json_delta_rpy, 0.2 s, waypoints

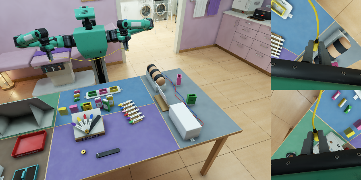R 482 -326 1172, 8 -4 -100, 57 82 1, 13. L 480 321 1171, 9 7 -99, -57 82 1, 13. Base. Camera 1758 161 1732, -76 13 -63, 21 98 -5

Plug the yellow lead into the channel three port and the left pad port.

{"right": {"position": {"x": 0.2, "y": -1.0, "z": -0.3}, "grip": 0.00}, "left": {"position": {"x": 0.2, "y": -0.9, "z": 0.2}, "grip": 0.00}, "base": {"forward": -1.1, "left": 4.3, "turn_left": -0.1}}
